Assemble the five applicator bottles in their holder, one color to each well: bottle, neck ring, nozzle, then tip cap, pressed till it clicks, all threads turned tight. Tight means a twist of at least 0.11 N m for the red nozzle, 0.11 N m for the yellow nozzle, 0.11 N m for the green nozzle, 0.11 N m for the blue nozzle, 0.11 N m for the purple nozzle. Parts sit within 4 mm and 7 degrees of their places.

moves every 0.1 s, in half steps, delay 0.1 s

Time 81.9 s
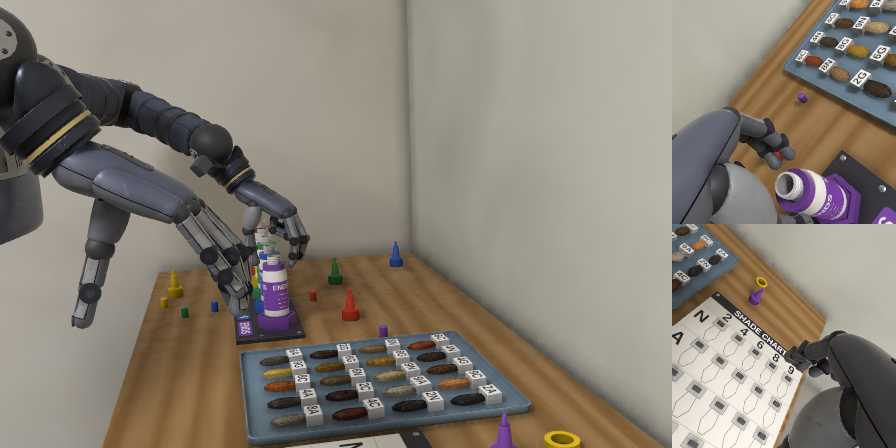C511 R459541387500600500597500525096t515488623i521606624m504606625r487607622l472604602e372496331 L468566544500600500402500520055t515490624i524419626m506420625r490458559l478460554e392501608

L521472452
L529486432500504500500r500501504l501500504
L534498417500504500500r500500502l500500502e585584462
L537510409502504501500e594582451
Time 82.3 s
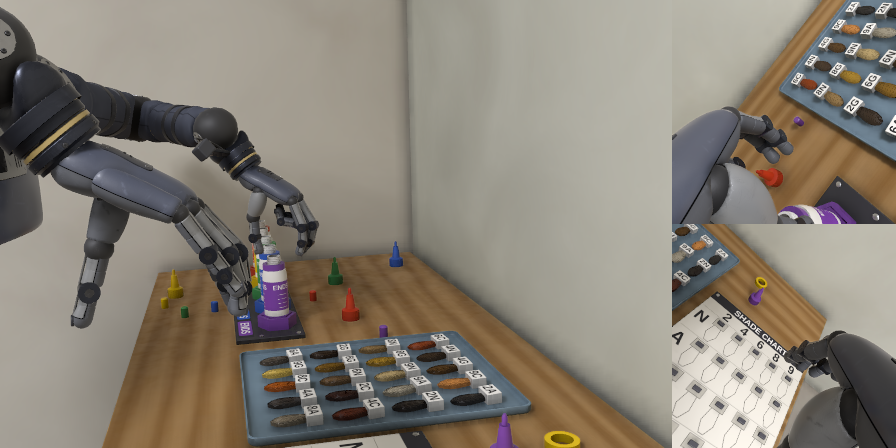C511 R458541388500600500597500525096t515488623i521606624m504606625r487607622l472604602e372496331 L473562532500600499403500524057t515490624i524418626m506417625r490460565l479461559e405515603

L537516409503504499500
L537522409501506498500
L537526411
L536530413500504500500
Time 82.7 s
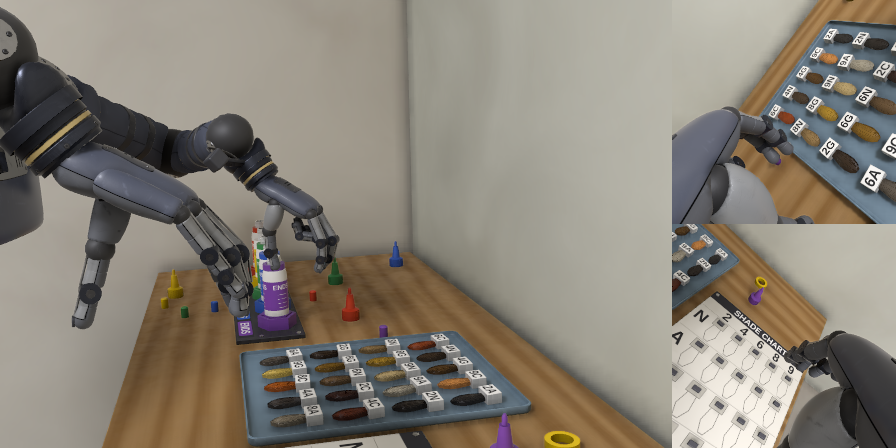C511 R459541387500600500597500525096t515488623i521606624m504606625r487607622l472604602e372496331 L481565512500600500404500527057t515490624i524418626m506417625r490460566l478461559e423530589

L534534412500504500500
L536536413498504499500
L536536413498504499500
L533536414500506500500
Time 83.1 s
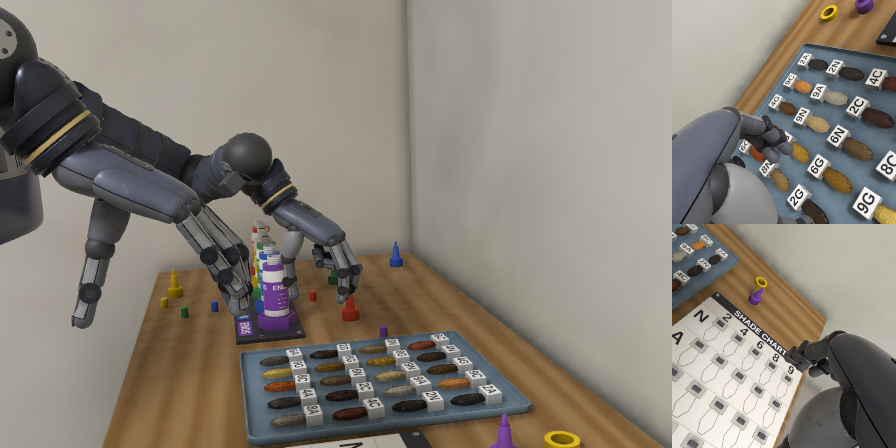C511 R459541387500600500597500525096t515488623i521606624m504606625r487607622l472604602e372496331 L489573493499600500405499530057t515490624i524418626m506417625r490460566l478461559e435540572

L532536418e537520426
L530534428499504497500
L525530441499504497500
L514520465
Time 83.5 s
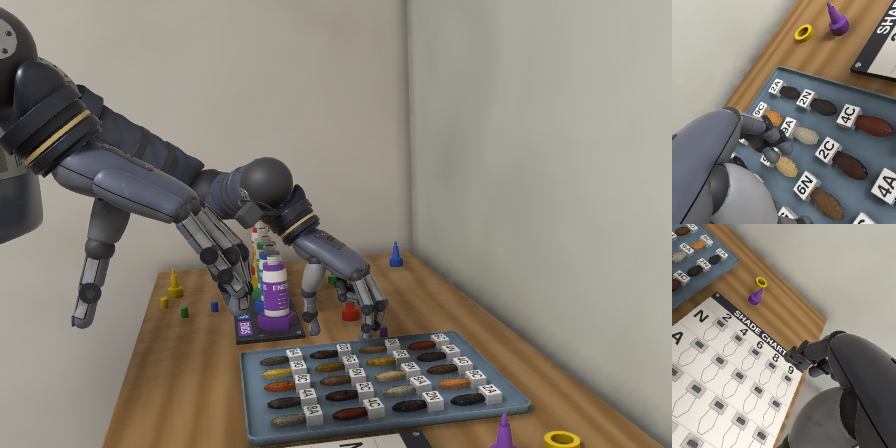C511 R459541387500600500597500525096t515488623i521606624m504606625r487607622l472604602e372496331 L496581477500600500406500533057t515489624i524418626m506417625r490460566l478461559e441544557

hold
hold
L499498502
hold
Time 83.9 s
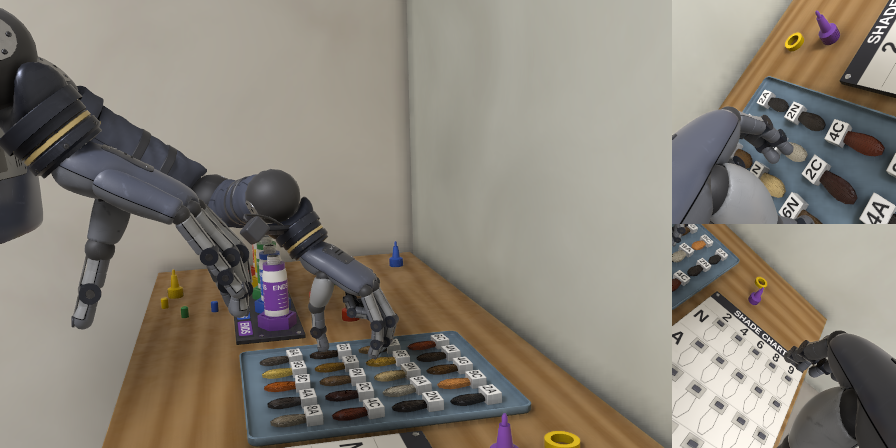C511 R459541387500600500597500525096t515488623i521606624m504606625r487607622l472604602e372496331 L497582474500600500406500534057t515490625i524418626m506417625r490460566l478461559e442544556

B508500501
B522500504
B537500507
B548500509
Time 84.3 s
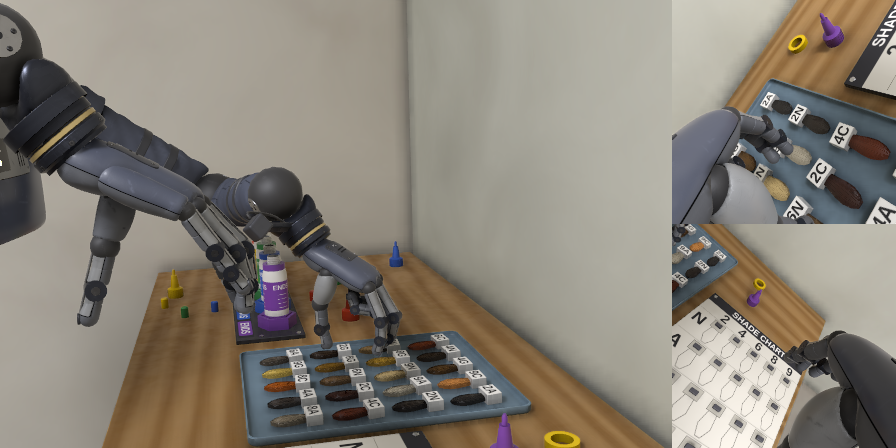C511 R463540388501600500597499526096t515488623i521606624m504606625r487607622l472604602e382496331 L502581474501600500406501533057t515490625i524418626m506417625r490460566l478461559e449544556

B554501510
B554501511
B546500508
B534500504
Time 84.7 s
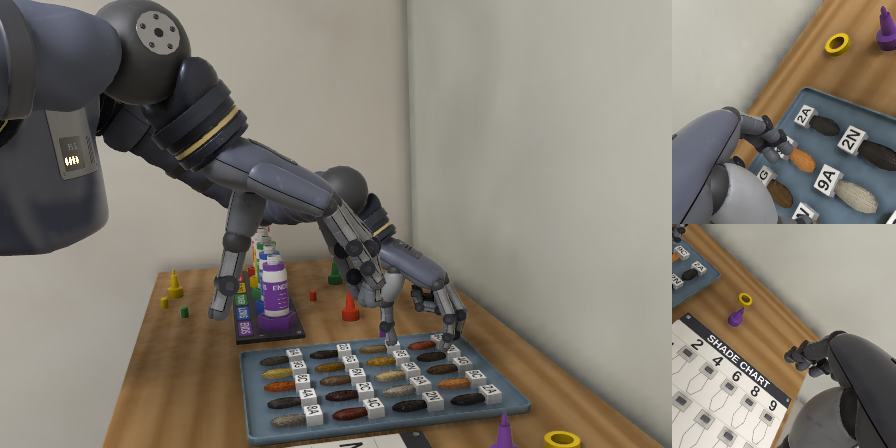C511 R491541390499600500596501529096t515488623i521606624m504606625r487607622l472604602e408496331 L526583478500600500405500530057t515490625i524418626m506417625r490460566l478461559e469544558

R492496499501500498500 B518500503
hold
hold
hold
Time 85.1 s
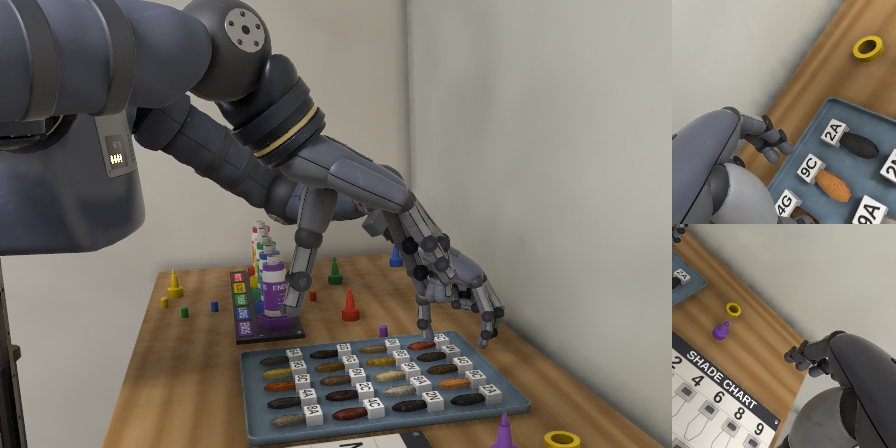C511 R498541391500600500596500529096t515488623i521606624m504606625r487607622l472604602e413496331 L533582479500600500404500529057t515490625i524418626m506417625r490460566l478461559e473544558

hold
hold
L519504469
L529502436500502500500
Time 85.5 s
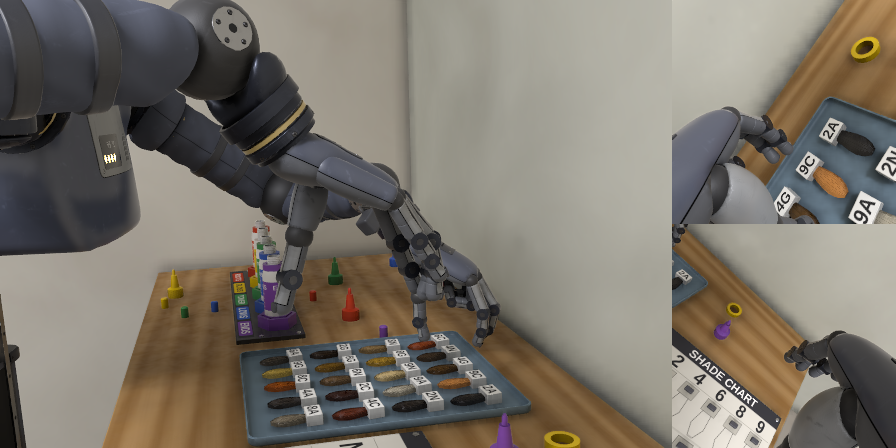C511 R498541391500600500596500529096t515488623i521606624m504606625r487607622l472604602e413496331 L533582478500600500404500529057t515490625i524418626m506417625r490460566l478461559e474545556

L538502414
L544504408500502500500
L548506405500502500500
L548504405500502500500e529476398
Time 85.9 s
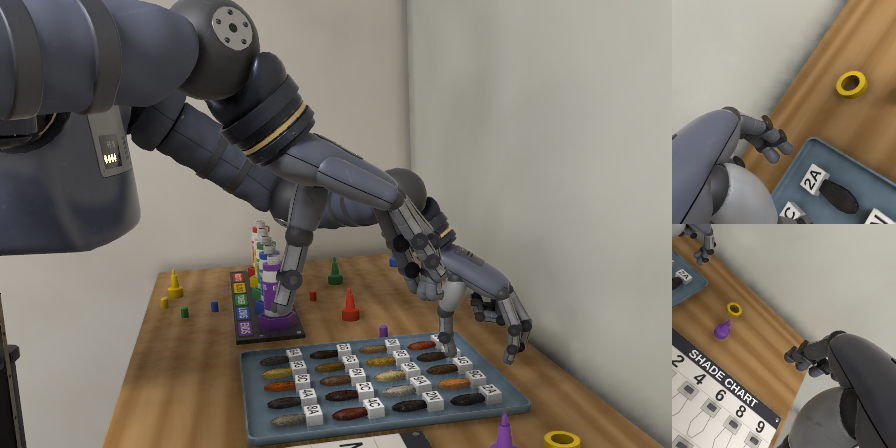C511 R497541391500600500596500529096t515488623i521606624m504606625r487607622l472604602e413496331 L541583460499600500405499531057t515490625i524418626m506417625r490460566l478461559e481544536

L545504406501502498500e525470396
L545502406501502498500e521460397
L540504415e519450407
L533502431499502497500e517446423
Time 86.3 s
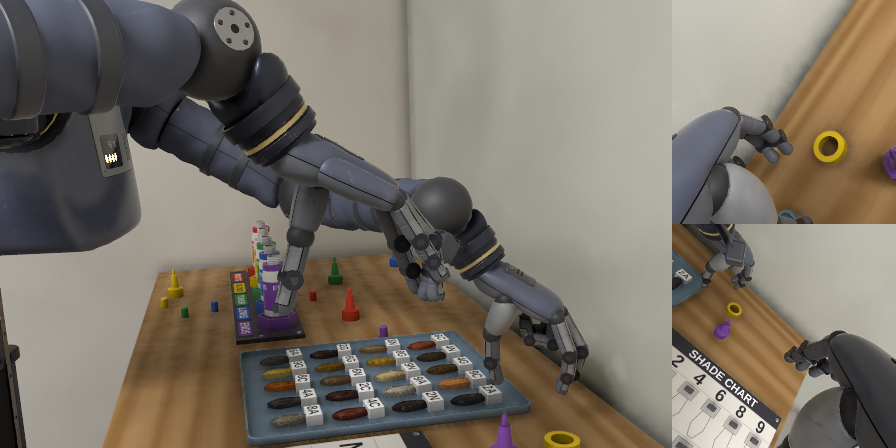C511 R497541391500600500596500529096t515488623i521606624m504606625r487607622l472604602e413496331 L551584439499600501405499533057t515489625i524417626m506417625r490460566l478461559e486535514

L521500463e508466456
L508498490
hold
hold
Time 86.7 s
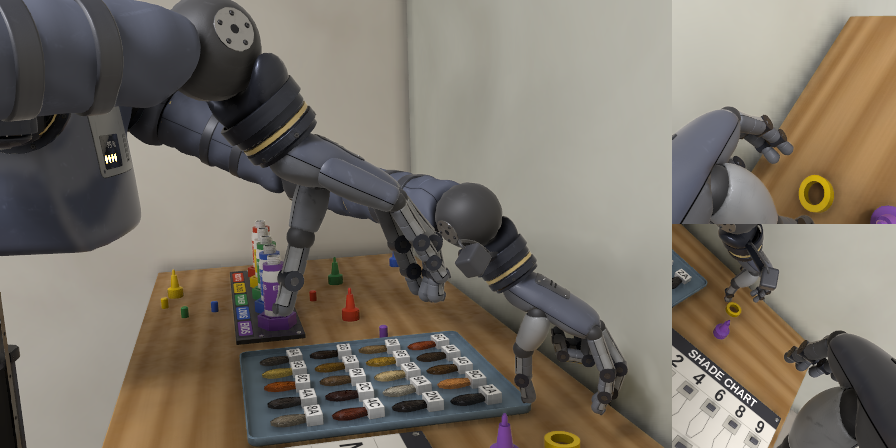C511 R497541391500600500596500529096t515488623i521606624m504606625r487607622l472604602e413496331 L555584432500600500406500533057t515489625i524417626m506417625r490460566l478461559e487530508

hold
hold
L501528498t500495500i500505500m500505500e500496494
L501552498e499496487
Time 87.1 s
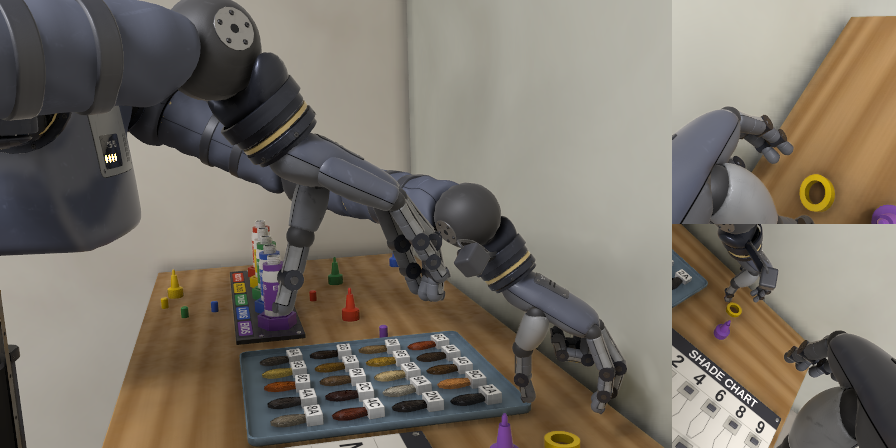C511 R497541391500600500596500529096t515488623i521606624m504606625r487607622l472604602e413496331 L555585432500600500406500533057t515489625i524418626m506417625r490460566l478461559e487530508

L502552501i500505500m500505500e499496487
L502540501t500496500i500505500m500505500e495502490
L500528500t500496500i500506500m500505500
L498518499t500496500i500506500m500505500
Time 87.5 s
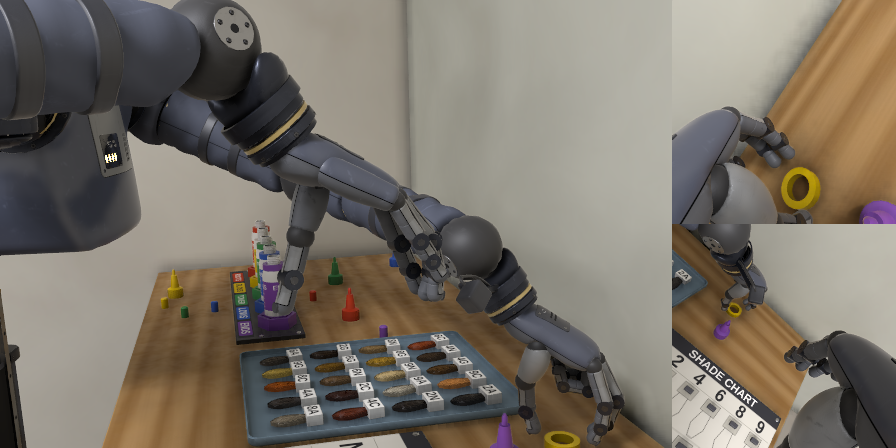C511 R497541391500600500596500529096t515488623i521606624m504606625r487607622l472604602e413496331 L555595432500600500406500533044t515484625i524425626m506424625r490460566l478461559e486531505

Lt500496500i500506500m500505500
L499504502t500495500i500506500m500504500
Lt500495500i500506500m500505500
Lt500494500i500506500m500504500
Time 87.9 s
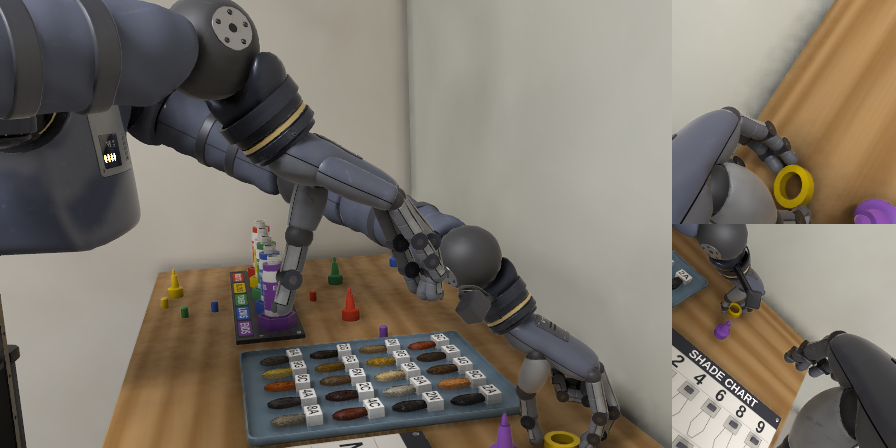C511 R497541391500600500596500529096t515488623i521606624m504606625r487607622l472604602e413496331 L555596432500600500406500533035t515481625i524432626m506430625r490460566l478461559e486531505

Lt500494499i500506499m500504500
L501506503t500499499i499502499m500505500
L501500503500498500500t501494499i499504499m500501500
L501468503500490500500t501488498i499505499m500502499r500500499l501500499
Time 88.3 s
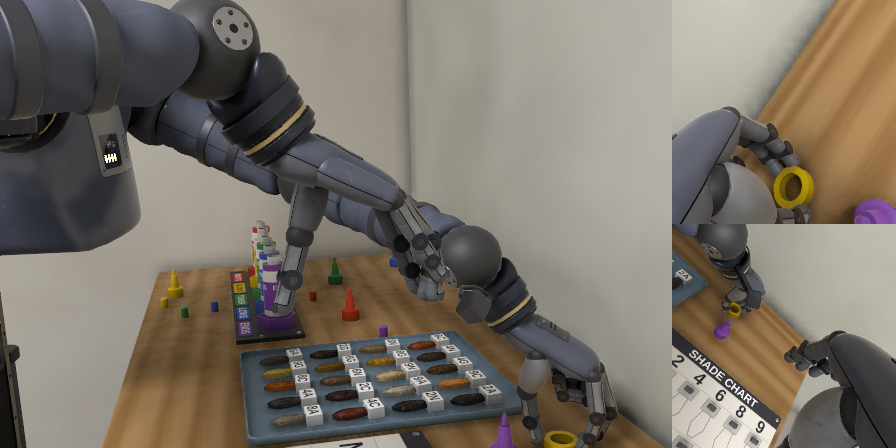C511 R497541391500600500596500529096t515488623i521606624m504606625r487607622l472604602e413496331 L555596432500600500406500533031t515481624i524434625m506434625r490460566l478461559e486531505

L500436506500480500500t502482497i499508498m500504498r500500497l501499497
L491434524500476500500i499509498m500506498
L480454550500476500500t501486498r500500497l501500497e520486559
L474468578500476500500t501485496m500507497r500500497l500500498e521484585
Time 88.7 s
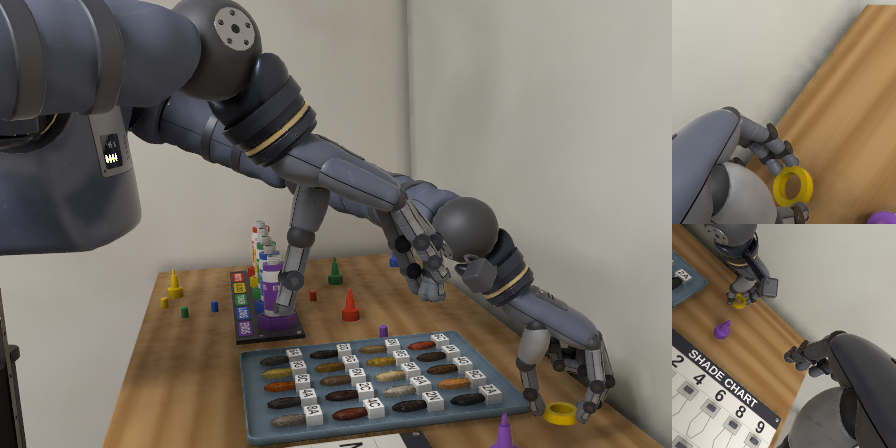C511 R497541391500600500596500529096t515488623i521606624m504606625r487607622l472604602e413496331 L554586435500600500402500519029t515478624i524434626m506433625r490460563l479460557e489527513

L467474597501476503500l500500498
L462478603501476503500r500500497l500500498
L460480604499476502500t502484497l500499498
L460480604499476502500r500499497l500499498e489500594
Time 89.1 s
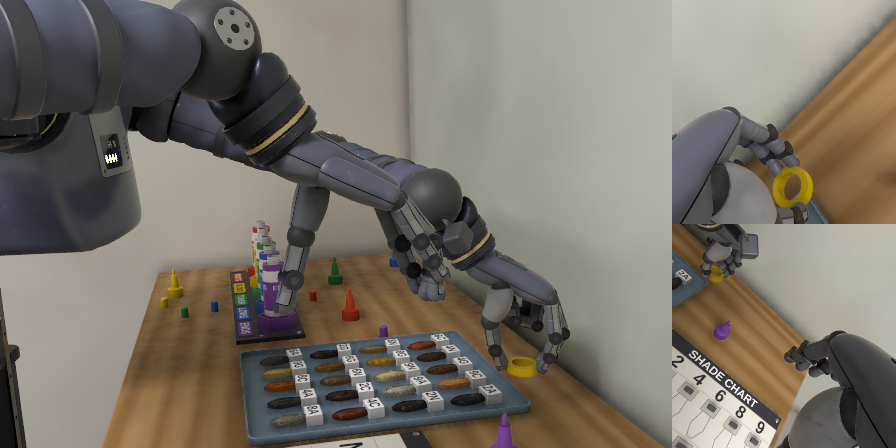C511 R498541391500600500596500529096t515488623i521606624m504606625r487607622l472604602e413496331 L546580455500600500400500501029t514478624i525435626m506433625r490460560l479460554e490527534

L460482604501476503500e485496589
L460484604502474501500l500499498e480496585
L460484604502476501500r500499499e474500582
L458484604501476503500e472492583
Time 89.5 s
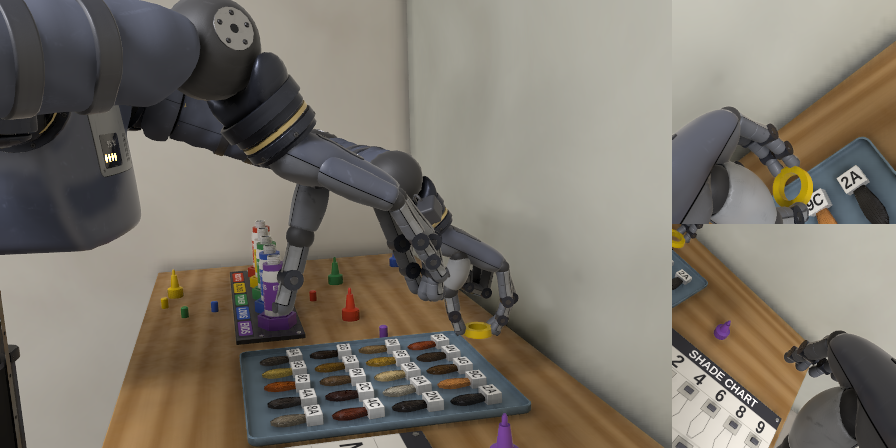C511 R497541391500600500596500529096t515488623i521606624m504606625r487607622l472604602e413496331 L538576478501600499402501483029t515478624i525435626m506433625r490459557l478459552e486527553

L456484603501476503500e470480583
L454484602501476503500r499499499e464480581
L454486602501476503500e457488578
L452486602501474503500e453486576
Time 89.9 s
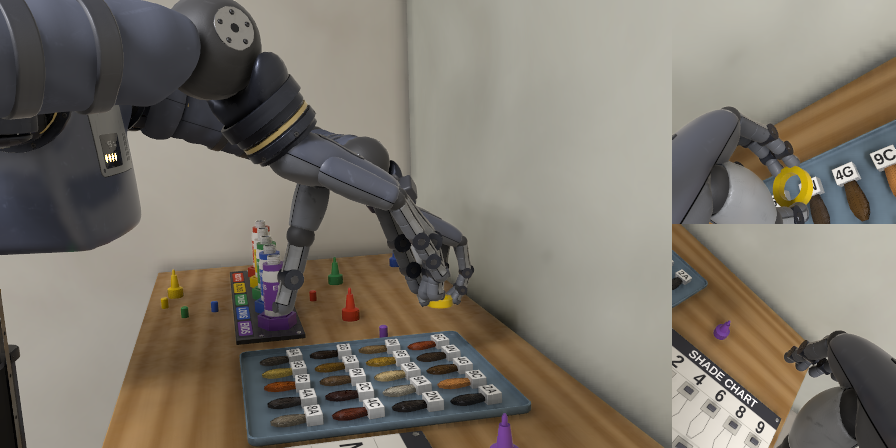C511 R497541391500600500596500529096t515488623i521606624m504606625r487607622l472604602e413496331 L528572500500600499406500466029t515478624i525435626m506433625r490458556l478459551e478523571

L450486601500474500500
L450484601500476500500
L448486600501476503500
L446488599501476503500
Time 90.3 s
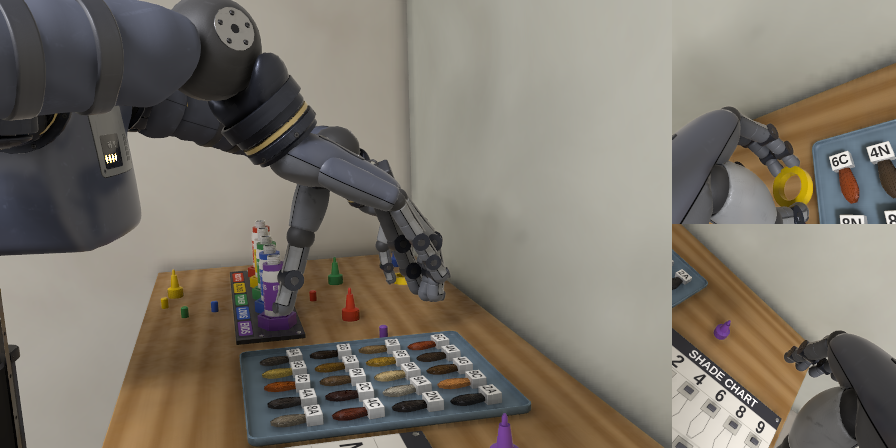C511 R497541391500600500596500529096t515488623i521606624m504606625r487607622l472604602e413496331 L518569521501600499414500449029t515478624i525435626m506433625r490458556l478458551e465520586

L447486597502476501500
L445486597502476501500e423462560
L444486594499476502500
L442486593499476502500
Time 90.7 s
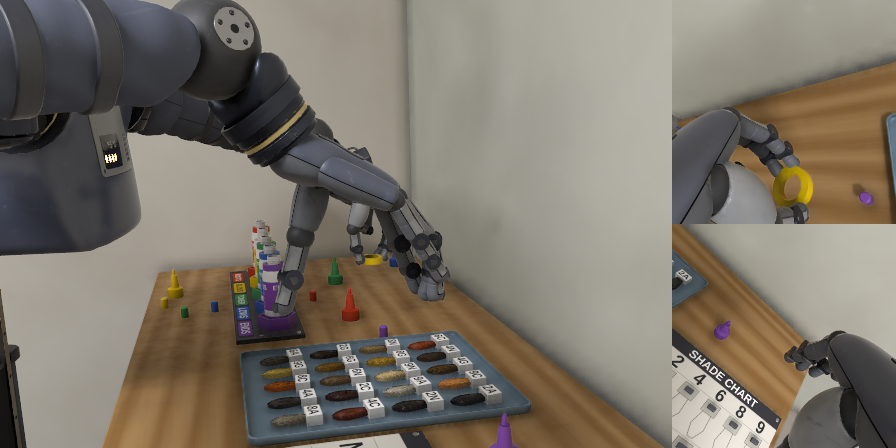C511 R497541391500600500596500529096t515488623i521606624m504606625r487607622l472604602e413496331 L506566543500600500425500434029t515478624i525435626m506433625r490458556l478458551e448513600

L440488593500476500500
L440488593500474500500
L439488592502474501500
L439488592502476501500
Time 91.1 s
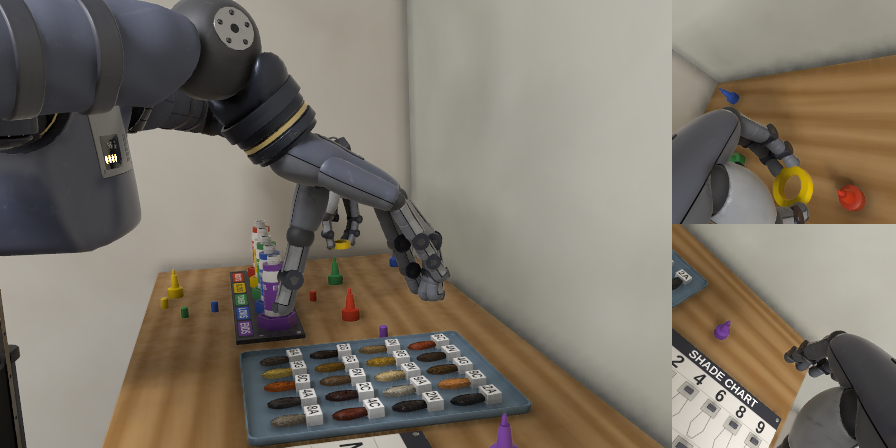C511 R497541391500600500596500529096t515488623i521606624m504606625r487607622l472604602e413496331 L493563563500600499439500421029t515478624i525435626m506433625r490458556l478458551e426502608

L437490591499476502500
L435490591499476502500
L435490591502476501500
L436490589502476501500
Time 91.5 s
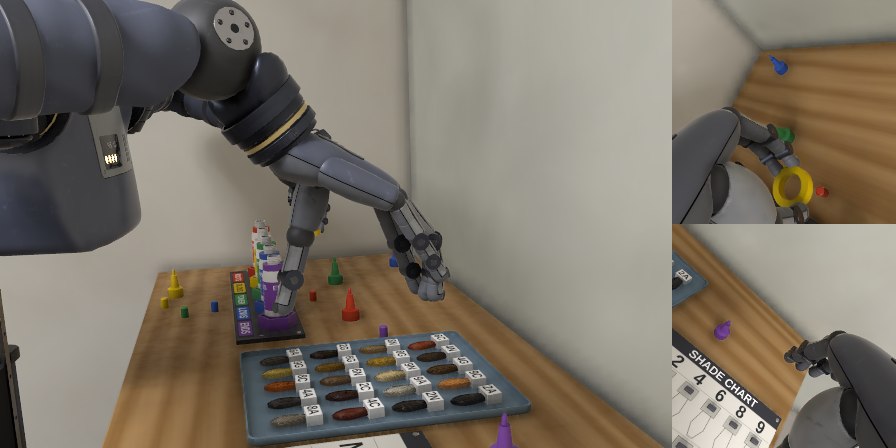C511 R497541391500600500596500529096t515488623i521606624m504606625r487607622l472604602e413496331 L479561583500600500454499411029t515478624i525435626m506433625r490458556l478458551e404488608

L436492589500476500500
L434494588500476500500t503484497i498509497r500499500
L434496586500474500500
L443502575500476500500e447476475
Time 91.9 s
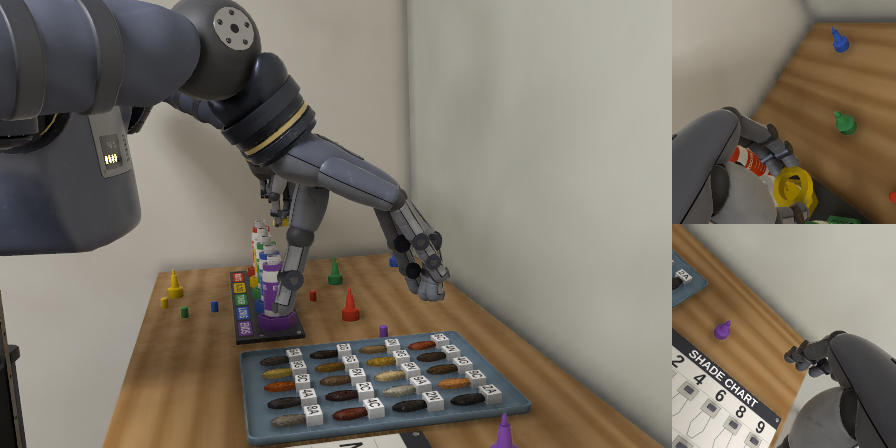C511 R497541391500600500596500529096t515488623i521606624m504606625r487607622l472604602e413496331 L465560602500600500470500404029t515478625i524435626m506434625r490457556l478458551e386477601

L456508558500478500500t502489498i499507498m500504499
L476508534500486500500
hold
hold
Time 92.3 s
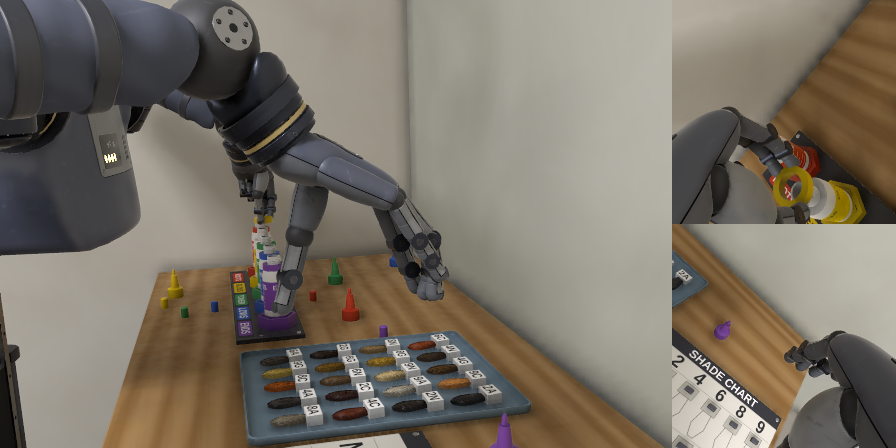C511 R497541391500600500596500529096t515488623i521606624m504606625r487607622l472604602e413496331 L457561612500600499483499401029t516478625i524435626m506433625r490457556l478458551e382475599

hold
hold
hold
L500502500
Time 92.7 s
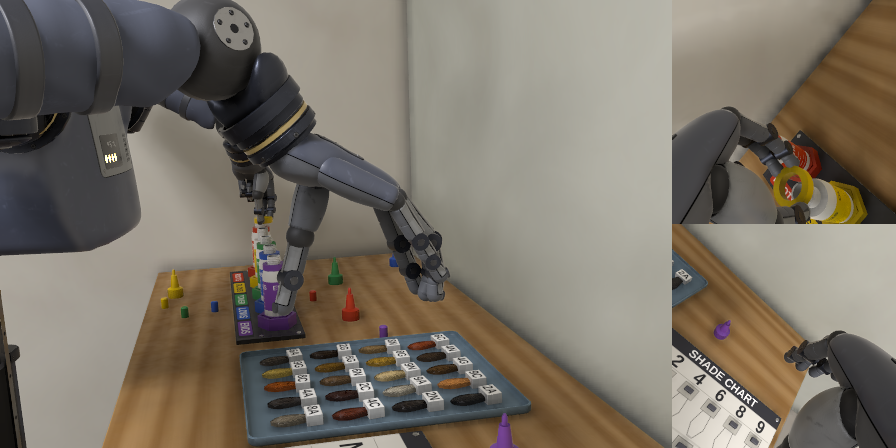C511 R497541391500600500596500529096t515488623i521606624m504606625r487607622l472604602e413496331 L457561612500600499483499401029t516479625i524435626m506433625r490457556l478458551e382475599

L498506499
L499510497
L499512497
L501512498
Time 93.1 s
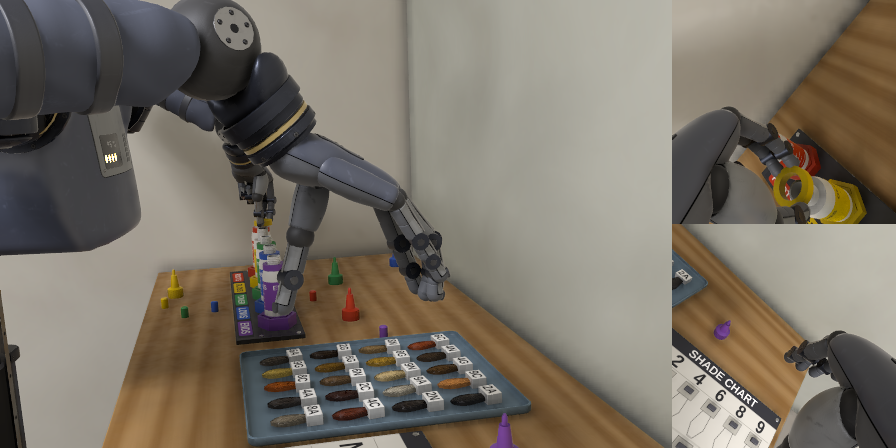C511 R497541391500600500596500529096t515488623i521606624m504606625r487607622l472604602e413496331 L457563612500600499483499401029t516479625i524435626m506433625r490457556l478458551e383476600

L500512500
L500512500t500488498
L500510500
L500510500
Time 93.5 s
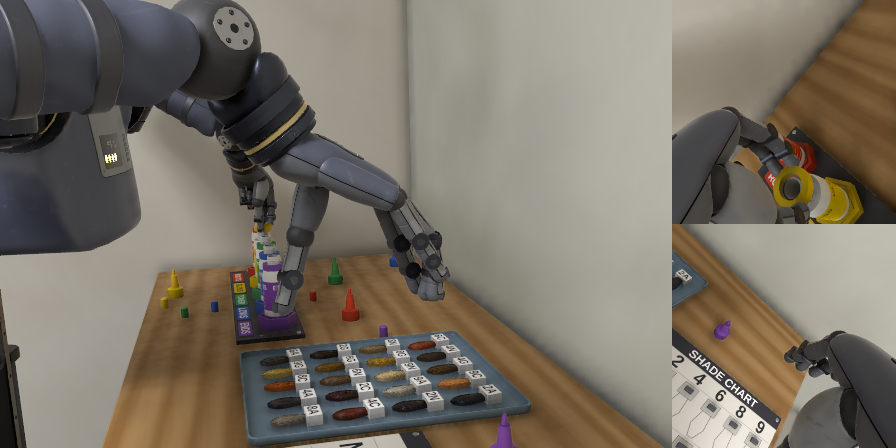C511 R497541391500600500596500529096t515488623i521606624m504606625r487607622l472604602e413496331 L457565612500600499483499401029t515479625i524435626m506433625r490457556l478458551e384476600

L498510499
L498512499
L500512500
L502512501
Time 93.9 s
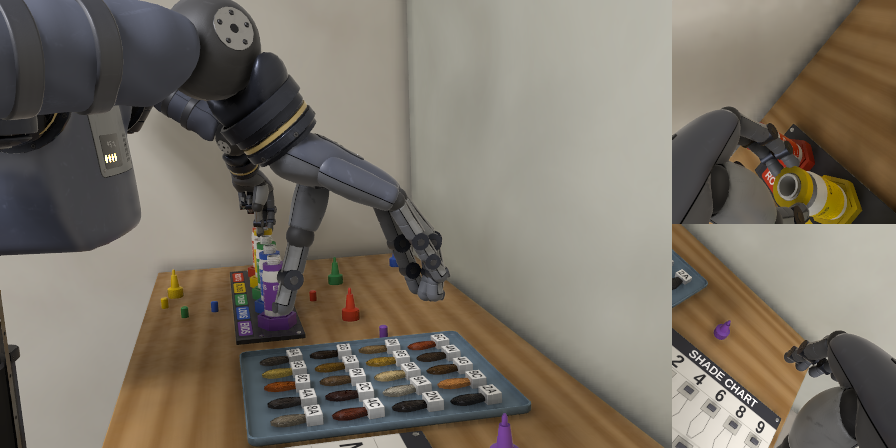C511 R497541391500600500596500529096t515488623i521606624m504606625r487607622l472604602e413496331 L457568611500600499483499401029t514479625i524435626m506433625r490457556l478458551e385477601

L500512500
L500510500
L500508500
hold
